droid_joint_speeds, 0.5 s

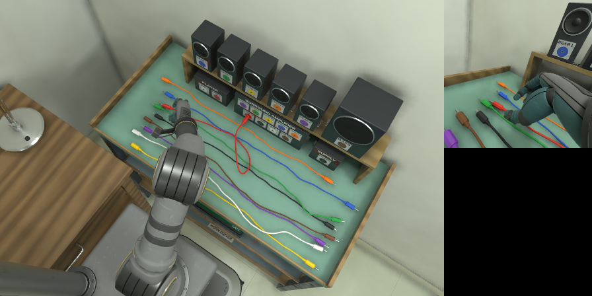R joints -2 36 20 122 -32 -33 40, 470 271 68, 4 58 -81, 93 28 24, 13, tips 13 21 104, 13 58 106, 6 37 62. Torso joints 588. Base. Camera 111 -148 1062, 32 21 -92, 56 -83 0

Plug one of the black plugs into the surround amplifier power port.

[-0.11, 0.25, 0.10, -0.04, 0.51, -0.13, 0.19, 0.83, 0.000, 0.000, 0.000, 0.000, 0.000, 0.000, 0.000, 0.000, 0.000, 0.000, 0.000, 0.000, 0.000]
